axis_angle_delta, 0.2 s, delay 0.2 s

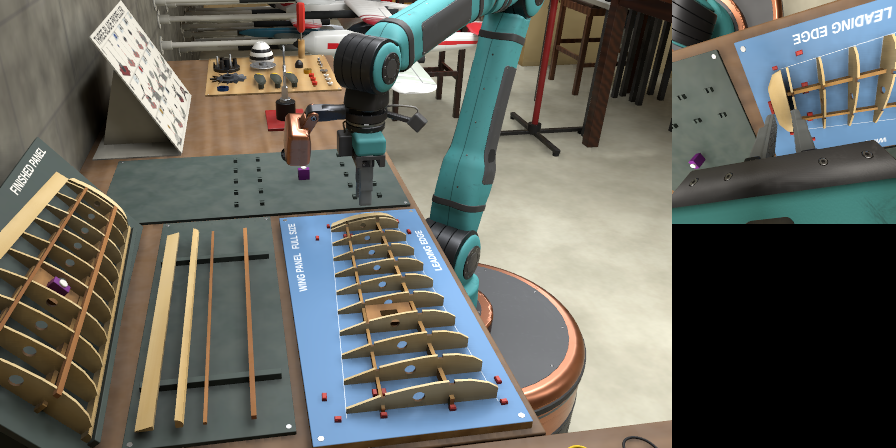R 308 224 60, 0 0 -100, 5 100 0, 22. Camera 536 1162 538, -16 -86 -49, -98 19 0

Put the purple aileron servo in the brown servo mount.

position: 2.8 -8.7 0.5; rotation: 0.57 -0.51 0.64 0.1
